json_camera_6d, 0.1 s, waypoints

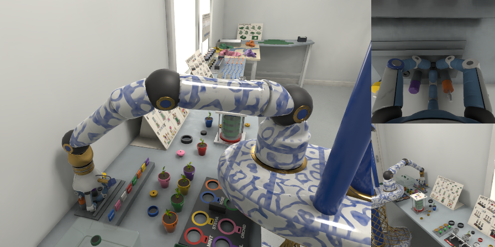R -312 275 754, 2 88 47, -71 34 -62, 14, tips 0 -15 132, 13 8 133, -14 8 133. Base. Camera 602, -2 -88 -48
{"arm": {"position": [-0.312, 0.275, 0.754], "rotation": [0.706, 0.321, -0.631, -0.708, 0.343, -0.617], "gripper": 0.014, "thumb": [0.000, -0.015, 0.132], "index": [0.013, 0.008, 0.133], "middle": [-0.014, 0.008, 0.133]}, "base": [0.000, 0.000, 0.000]}

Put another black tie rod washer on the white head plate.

{"arm": {"position": [-0.312, 0.277, 0.755], "rotation": [0.717, 0.317, -0.621, -0.697, 0.351, -0.625], "gripper": 0.000, "thumb": [0.000, -0.013, 0.130], "index": [0.009, 0.005, 0.130], "middle": [-0.010, 0.006, 0.130]}, "base": [0.000, 0.001, 0.000]}
